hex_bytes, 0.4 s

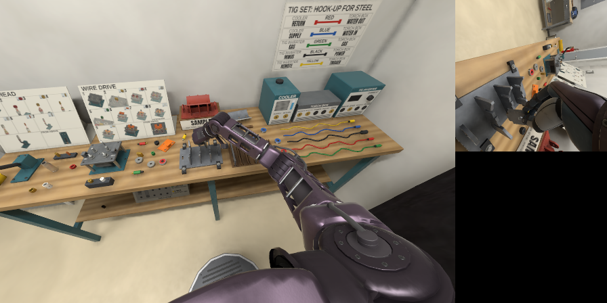R -113 508 484, 1 82 58, -96 16 -21, 1, tips 12 31 104, 20 45 106, 6 46 105, -8 35 47, -18 35 43. Base. Head -19 50. Camera 637, 0 77 64, 100 0 0

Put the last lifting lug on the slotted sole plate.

747C4F7E58A081175BFFF800800800800800800800800800800800800800800800800800800800800
